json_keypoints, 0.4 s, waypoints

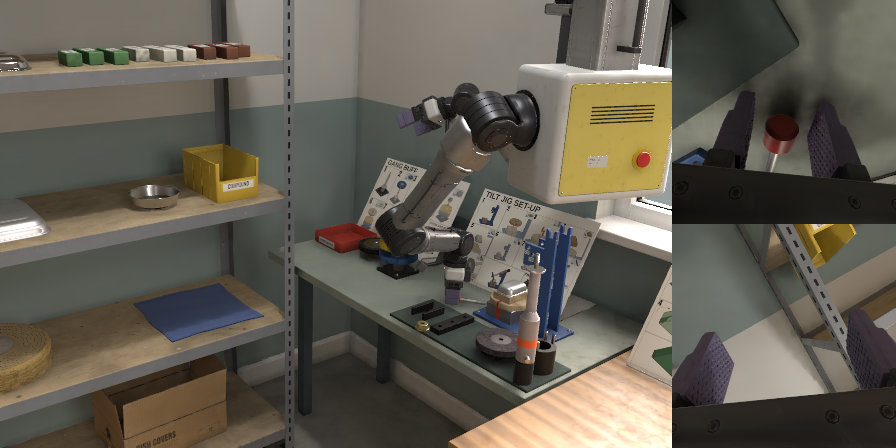R 525 205 503, 57 66 -49, -57 75 35, 94. L 405 96 12, 1 2 -100, 91 -42 0, 46. Base. Camera -1289 994 888, 90 -28 -33, -29 -96 2
{"right": {"points": [456.7, 125.2, 561.5, 557.5, 161.9, 483.1, 493.0, 247.1, 523.0]}, "left": {"points": [404.0, 93.7, 131.5, 434.6, 81.8, 11.5, 375.2, 109.6, 11.5]}, "base": [0.0, 0.0, 0.000]}

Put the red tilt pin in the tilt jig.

{"right": {"points": [456.8, 125.2, 561.5, 557.6, 162.0, 483.2, 493.1, 247.1, 523.1]}, "left": {"points": [404.0, 93.8, 131.4, 416.6, 90.2, 11.4, 393.5, 101.0, 11.4]}, "base": [-0.1, -0.2, 0.000]}
